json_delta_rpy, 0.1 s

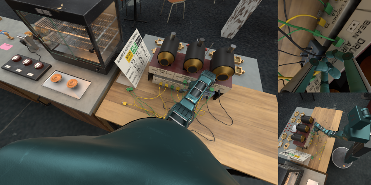R 644 -191 153, 65 -1 -76, 76 -1 65, 20, tips 0 29 105, 11 6 148, -11 7 148. Base. Head 19 60. Camera 91 22 852, 47 16 -87, 33 -94 0

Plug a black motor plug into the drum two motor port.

{"arm": {"grip": 0.04}}
